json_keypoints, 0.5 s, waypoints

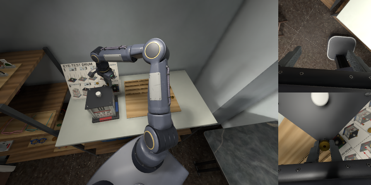R 540 -229 1064, 0 0 -100, 97 23 1, 23. L 424 331 1174, 0 0 -100, 0 -100 0, 110. Base. Head -42 52. Camera 29 -50 1603, 45 -41 -79, -67 -74 0
{"right": {"points": [539.2, -229.5, 1183.8, 518.8, -234.3, 1063.7, 560.9, -224.1, 1063.9]}, "left": {"points": [423.8, 331.0, 1294.1, 423.5, 265.9, 1174.2, 423.5, 395.9, 1174.1]}, "base": [0.0, 0.0, 0.000], "head": [-0.736, 0.907]}

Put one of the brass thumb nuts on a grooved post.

{"right": {"points": [538.7, -229.5, 1173.4, 522.7, -233.3, 1053.3, 555.8, -225.3, 1053.5]}, "left": {"points": [423.4, 330.9, 1294.2, 423.3, 265.8, 1174.3, 423.3, 395.8, 1174.2]}}
